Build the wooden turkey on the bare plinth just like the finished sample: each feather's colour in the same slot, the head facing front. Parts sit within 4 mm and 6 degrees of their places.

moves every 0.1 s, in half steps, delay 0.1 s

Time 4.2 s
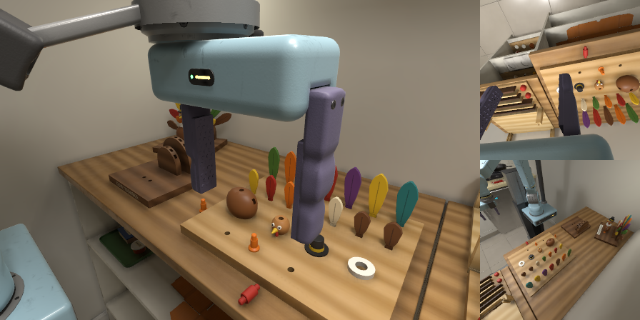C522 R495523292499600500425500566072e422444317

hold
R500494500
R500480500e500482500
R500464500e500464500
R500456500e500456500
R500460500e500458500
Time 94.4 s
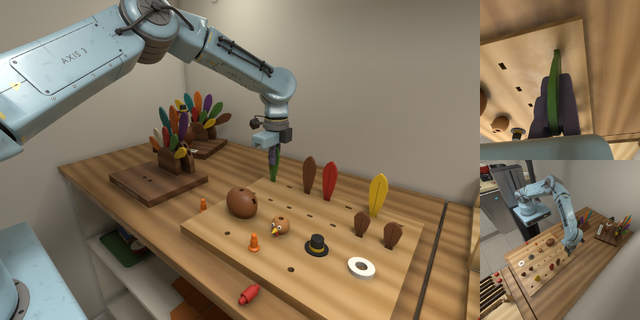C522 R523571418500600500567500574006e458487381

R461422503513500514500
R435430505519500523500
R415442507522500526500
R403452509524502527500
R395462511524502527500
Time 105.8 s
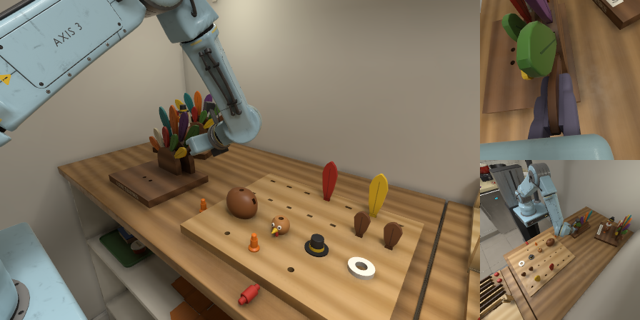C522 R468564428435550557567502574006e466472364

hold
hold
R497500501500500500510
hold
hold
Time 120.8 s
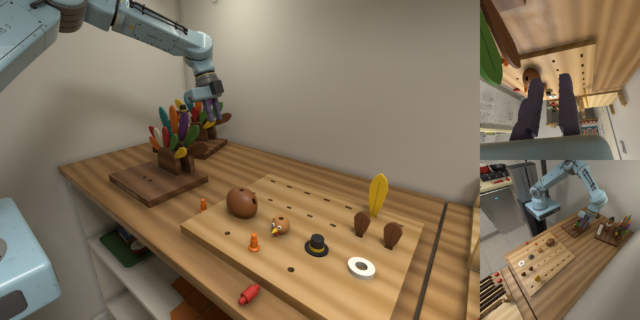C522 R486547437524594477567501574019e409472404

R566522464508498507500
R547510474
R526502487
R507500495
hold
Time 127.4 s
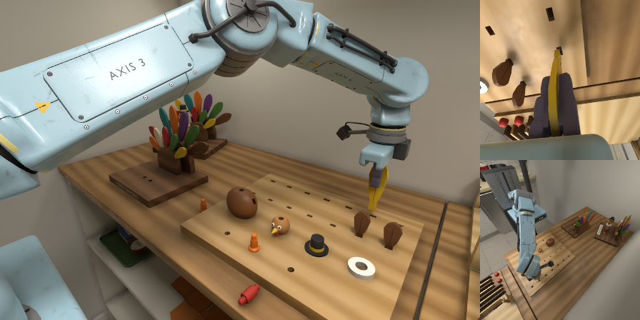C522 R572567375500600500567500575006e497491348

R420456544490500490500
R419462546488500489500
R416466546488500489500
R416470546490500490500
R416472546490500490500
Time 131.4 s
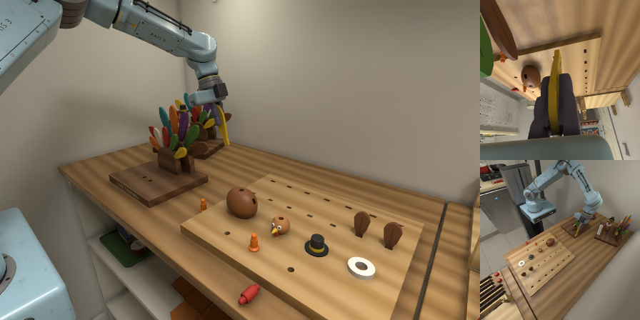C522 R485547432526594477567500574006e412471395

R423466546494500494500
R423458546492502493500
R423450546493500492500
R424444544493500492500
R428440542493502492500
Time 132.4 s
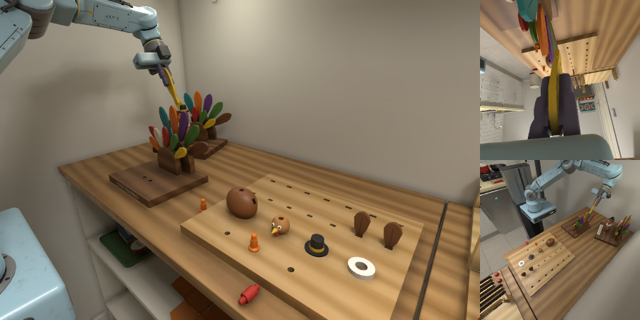C522 R445521456538586466567500574006e390476400

R424526549492500493500
R434558543492500493500
R456582525493500492500
R480594507493500492500
R506592485492500493500
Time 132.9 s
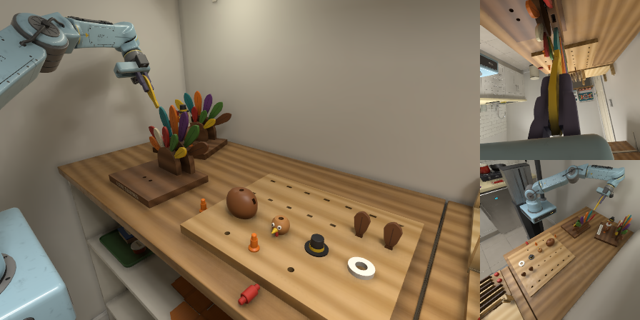C522 R426530468545580460567500574006e386494408

R527582474494500494500
R529558473
R522538478
R514522487
R506512494
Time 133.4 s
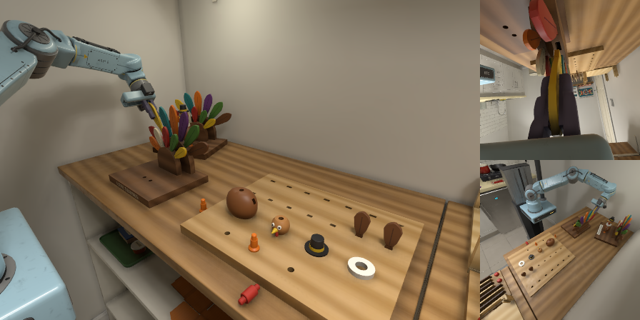C522 R430549462548576457567500574006e380495408

hold
hold
hold
R504506498501502498500
R507512495
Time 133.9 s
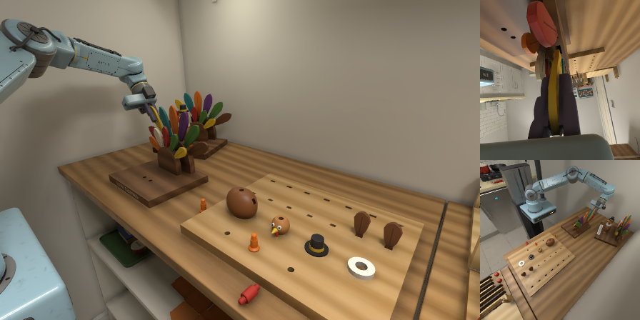C522 R431551461548576457567499574006e379495408

R508514493501502498500
R509514492
R511516493
R514520492497502501500
R511516493
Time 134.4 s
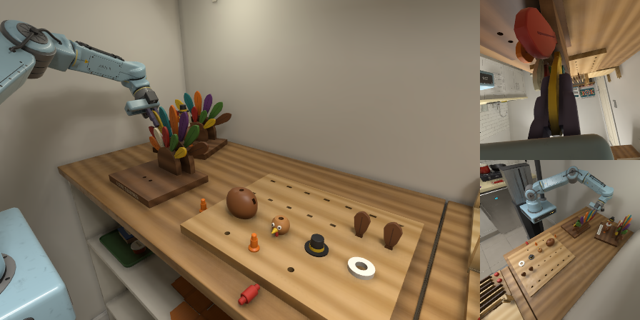C522 R433555459548576457568498573006e379496408

R507508495499500502500
R502502497
R501502498
hold
hold
R501502498500502500510
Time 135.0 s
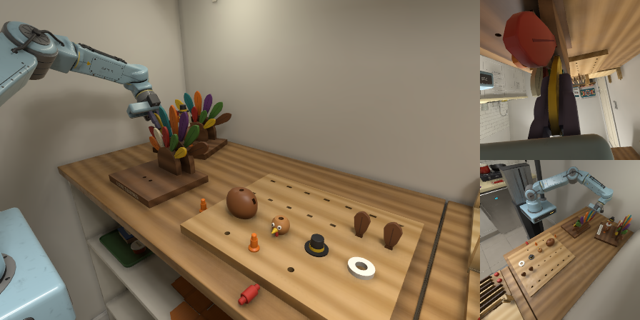C522 R435557458547576456569500573006e380496408

hold
hold
R500500500
R497494505
R493484512
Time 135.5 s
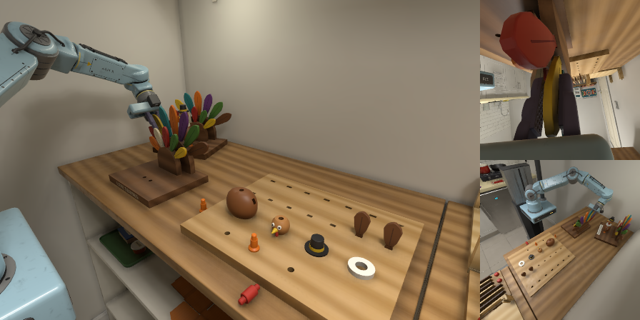C522 R435557458547576455569499572016e380496408

R483466522
R468444532
R464432530
R474430517501500503500
R495438493504500505511
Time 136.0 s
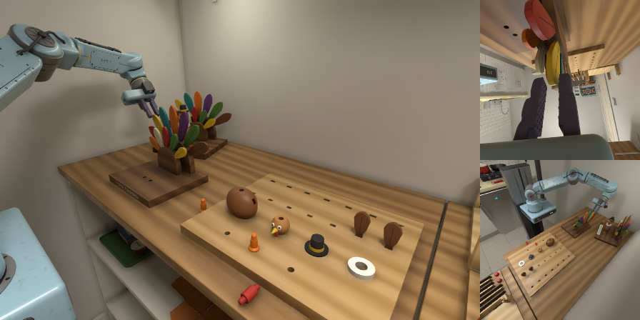C522 R429546465547576455569500572016e382497409

R519450463508498507500
R534462441508498509500
R546474427511500513500e484410447
R551486419511500513500e494414446
R555494412513500514500e508416442
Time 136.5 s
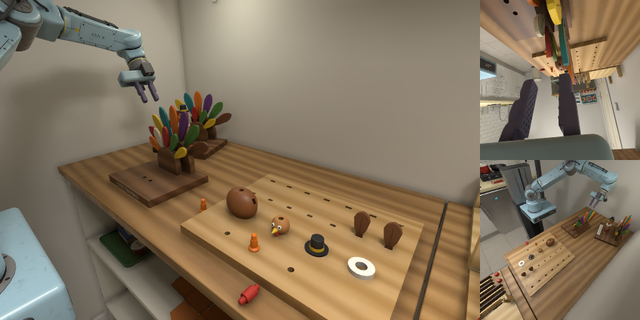C522 R435533454541583461569500573027e380479400

R557500413513500514500
R558506414513498514500
R558512414513498514500
R557516413511500513500
R556522414511500513500
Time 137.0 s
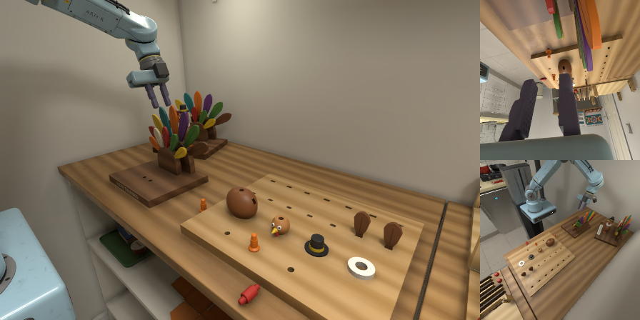C522 R450534430530591473568500574027e385459385

R554526418513498514500
R554530421513498514500
R554536421513500514500
R551542423511500513500
R548550428511498513500
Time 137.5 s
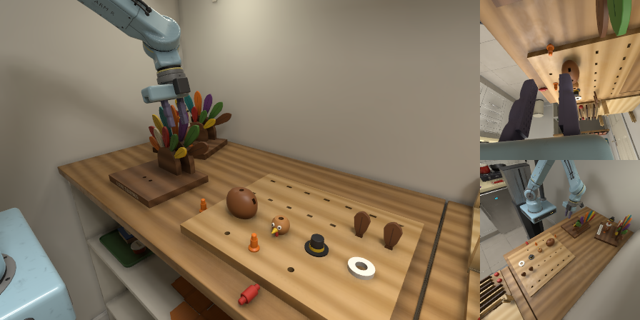C522 R464541409519597483567500574027e400449374

R547560430513498514500
R543572437513500514500
R533582450511500513500
R523590464509498512500
R516588477508498509500
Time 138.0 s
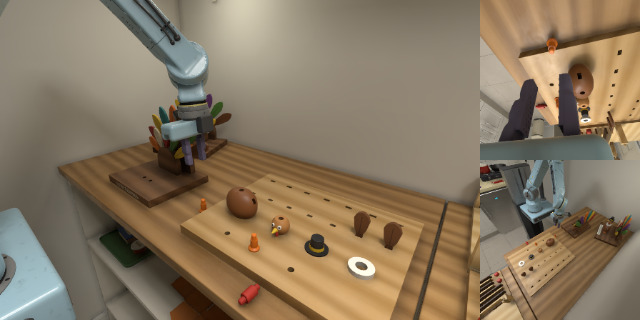C522 R477560389505600495567500575027e421450371

R507570488506500506500
R502550497
R500528500
R500514500
hold
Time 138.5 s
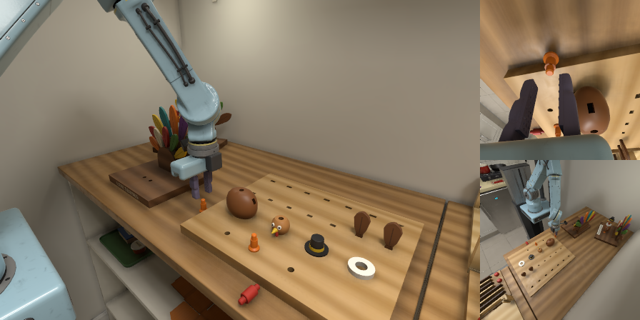C522 R479577386500600499566500575027e434458373

hold
hold
R500500500
hold
hold
R501500498
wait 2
R500502500
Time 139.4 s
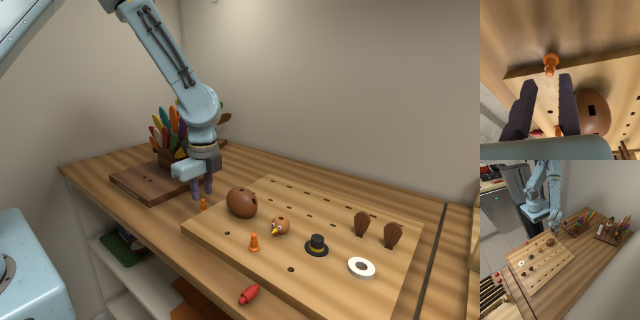C522 R479577386500600499566500575027e435458374

R500514500
R497526501
R497534498
R495536493
R497526494
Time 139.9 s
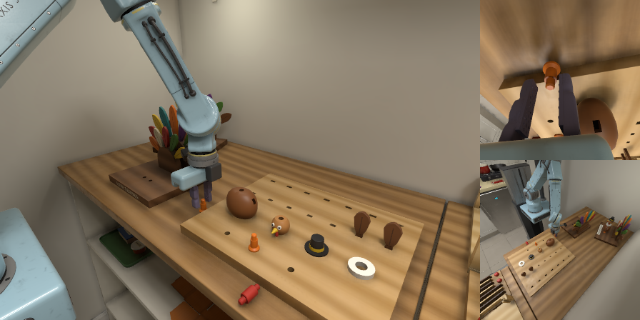C522 R478583385500600499566501575027e438461375

R497514498
hold
hold
R500500500500500500473
hold
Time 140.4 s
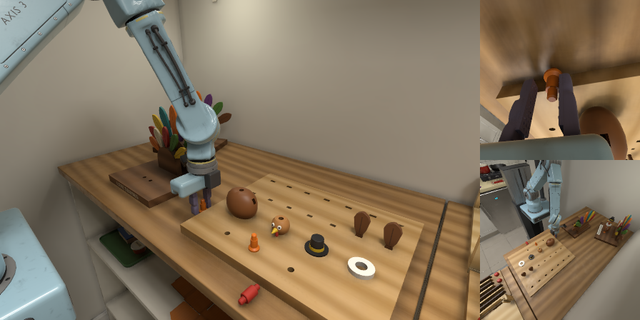C522 R478586385500600499566500575027e440463376

hold
hold
hold
hold
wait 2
R500486500
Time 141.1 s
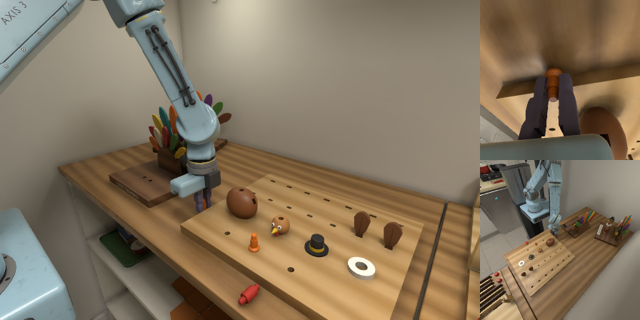C522 R478586385500600499566500575013e440463376

R497470501
R485460510
R470460524
R447470544
R428480562
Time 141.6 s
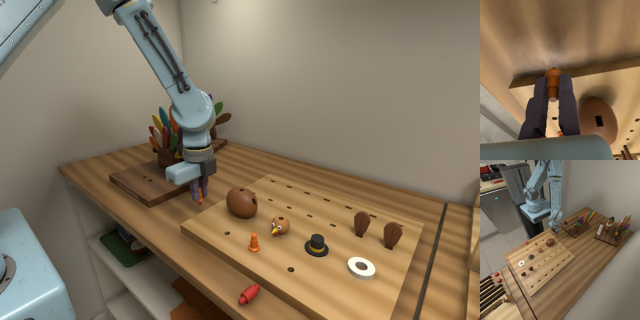C522 R475579387500600499566500575013e433458375

R421488570
R419490569
R419490569
R418492571499502502500
R419496569
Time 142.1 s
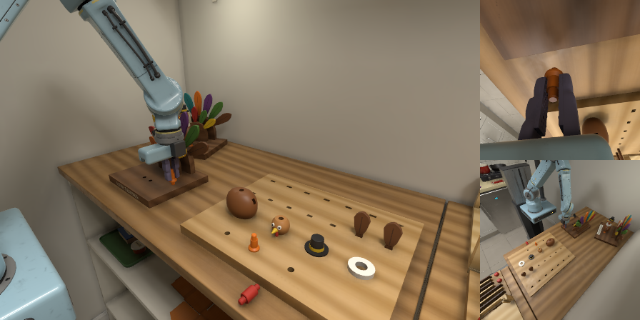C522 R454575405501600499566500575013e413456381

R418498571
R420500567502500501500
R426506561
R446516545
R468522528
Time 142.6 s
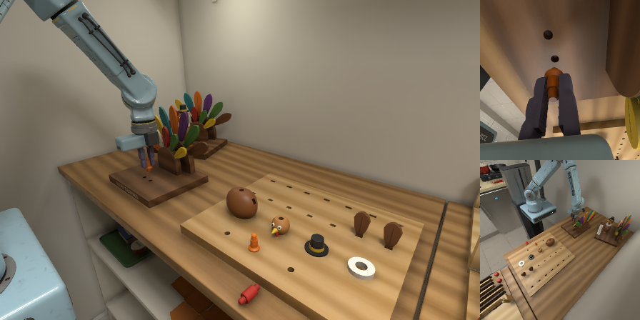C522 R432574424500600499567501574013e395460387

R489518512
R498512503
R500506500
hold
hold
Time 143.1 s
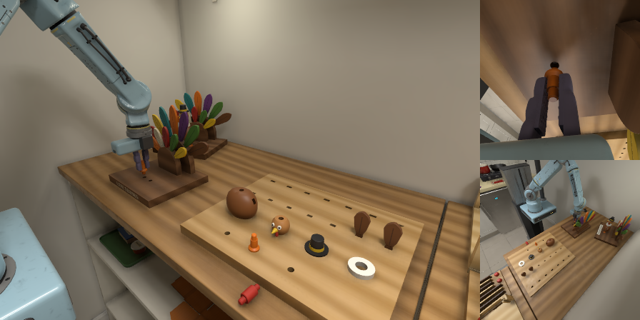C522 R428579428500600499567501574013e393463390

R500500500
R500502500
R500508500
R501516498
R503520499
R502522501
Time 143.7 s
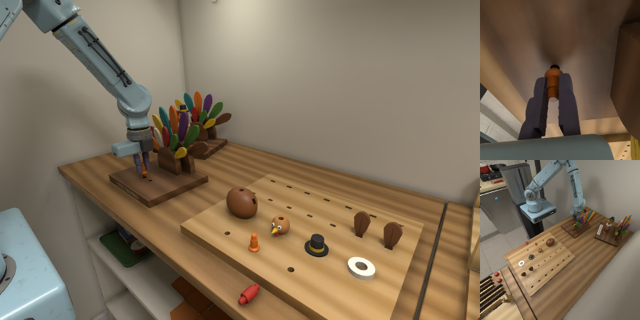C522 R428581427500600499567501574013e394464391

R500518500
R500512500
hold
hold
R500502500501500498510
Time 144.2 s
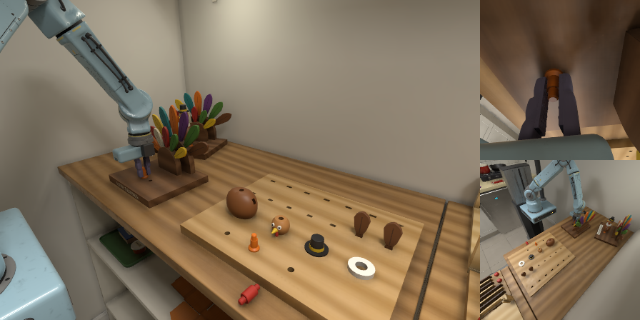C522 R428584427500600499567501574013e395466393

hold
hold
hold
R500500500
R502488501
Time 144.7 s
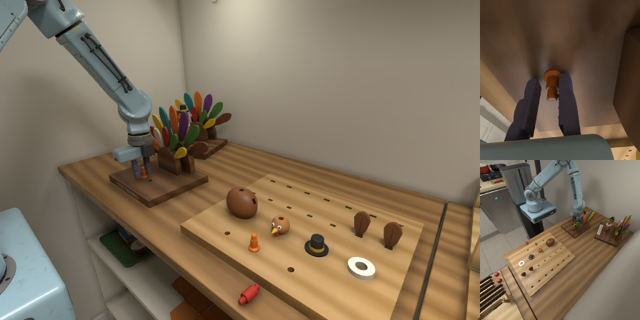C522 R428584427500600500567500574023e394466392

R505474503
R509460496
R518452485500500500504
R540462463498498499500
R560478442499494502500
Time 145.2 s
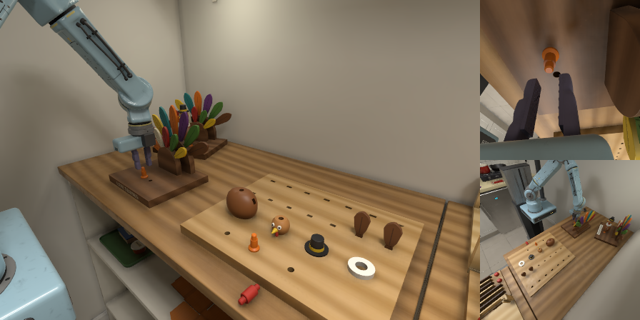C522 R430576426500600500567500574023e394461388

R574488431499492502500
R578490424500492500500
R575494425500492500500
R576494424500492500500
R575494425500492500500
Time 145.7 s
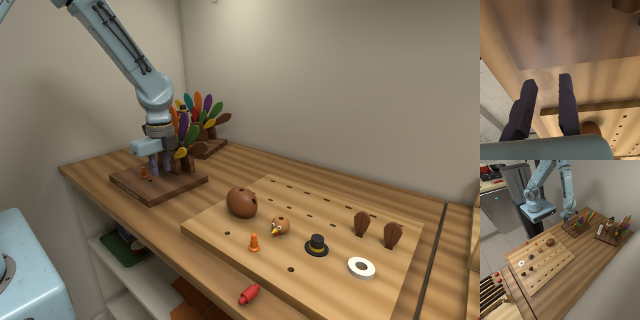C522 R451572406500600499561501579027e410455380

R574494427500492500500
R575498425498492499500
R578498424498492499500
R574496427500492500500
R578496424500492500500
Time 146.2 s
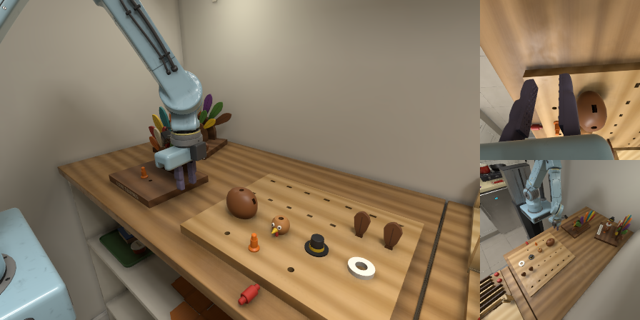C522 R472571385500600499555501584027e427452370

R577498426500492500500
R575500425500492500500
R576500424500492500500
R576500424498492499500
R574504427498494499500
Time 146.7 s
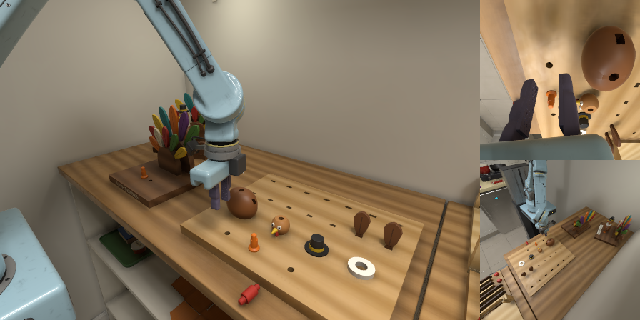C522 R491570366499600500548500588027e444453359

R568508433500494500500
R552514449
R528520470
R514518487
R505512496
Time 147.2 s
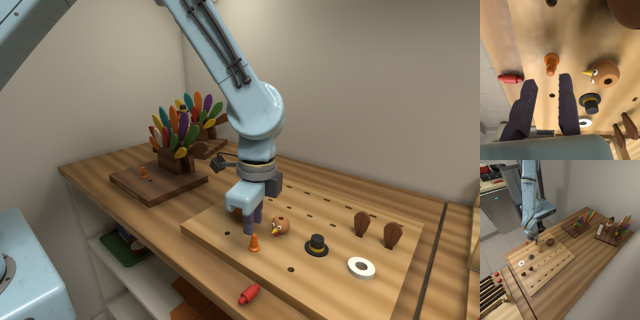C522 R507574351499600500544501590027e456457351

hold
hold
hold
R500514500
R500528500
R498536496
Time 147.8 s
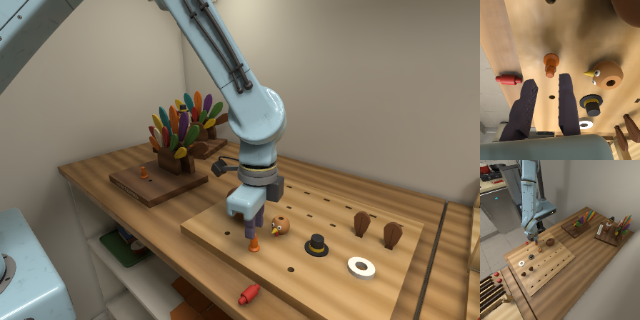C522 R507576350499600500545501589027e458459351

R495536493
R497526494
R499514497
hold
hold
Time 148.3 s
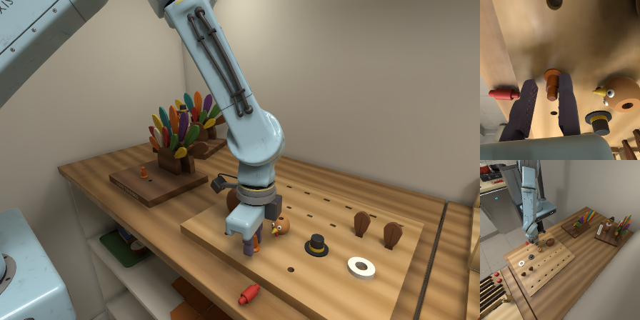C522 R506584349499600500545501590027e463463351

R500500500501500498473
hold
hold
hold
hold
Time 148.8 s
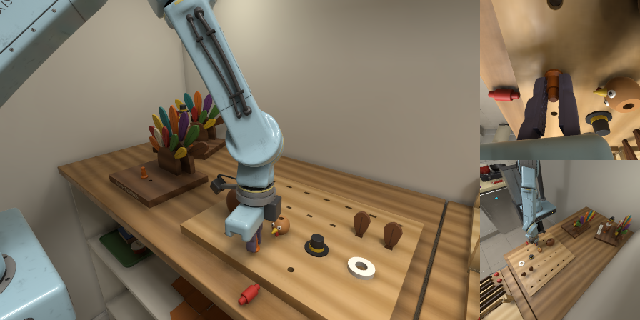C522 R506584349500600500545500590013e463463350

hold
hold
hold
R500486500
R496470502
R486464513
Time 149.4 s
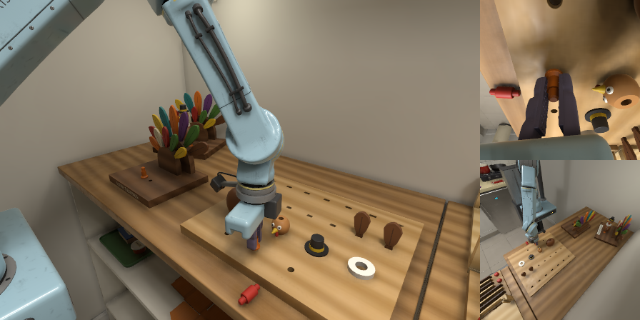C522 R506583349500600500545500590013e462462350

R470464529
R449474549
R432484567
R425492575
R424494576
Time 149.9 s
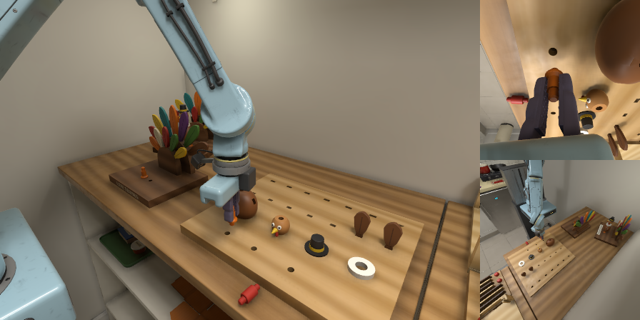C522 R493575362500600500545500590013e450455356

R424494576
R424496576
R423498578
R424498576499502502500
R424498576
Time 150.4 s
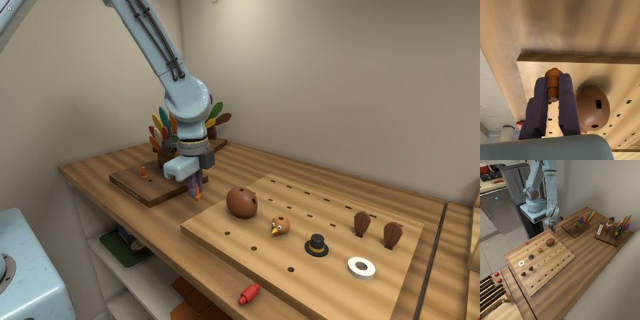C522 R473573383500600500545500589013e434452367

R424498576
R424500576
R424500576
R423502578
R424502576
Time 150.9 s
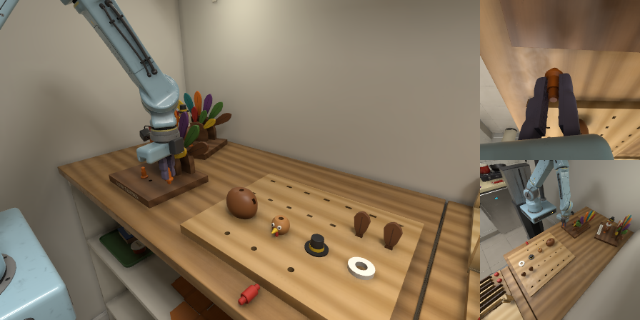C522 R452573404500600499546501589013e416453377

R425504575
R432510567
R451518550
R471522532
R487518515
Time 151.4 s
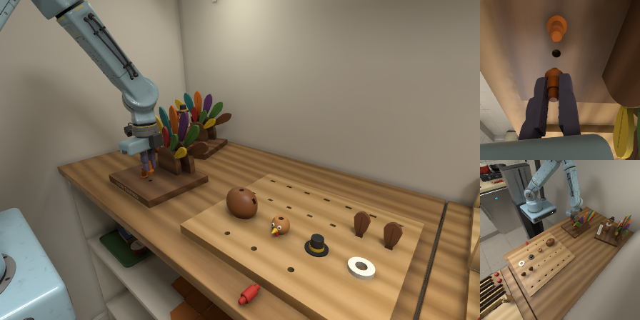C522 R434576421500600499546501589013e401458385

R496512502
R500506500
hold
hold
hold
R501508498501500498500
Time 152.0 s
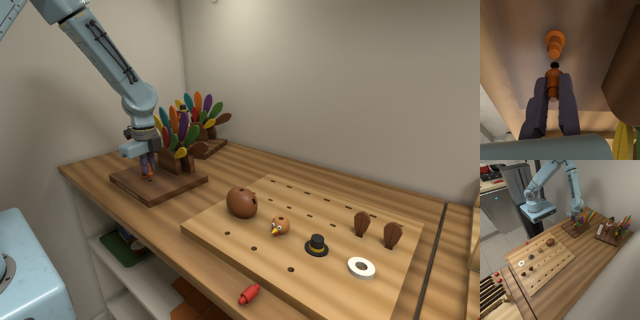C522 R433578422500600499545501589013e401461387

R500516500
R500522500
R500522500
R500516500
R500510500
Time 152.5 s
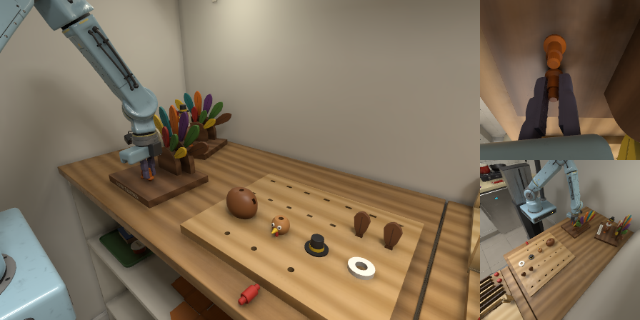C522 R433583422501600499545500589013e402463389

R500506500
hold
hold
R500502500500500500510
hold
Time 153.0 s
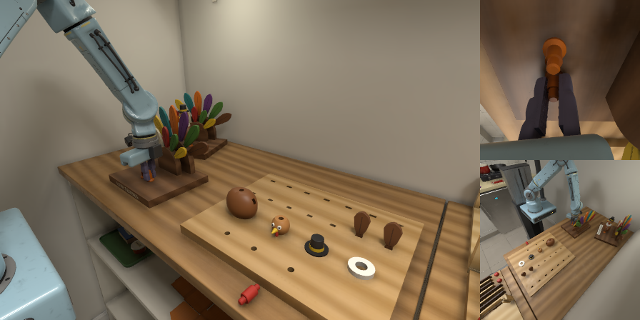C522 R433584422501600500545500589013e402464390

R500502500
hold
R502496501
R502482504
R504460505
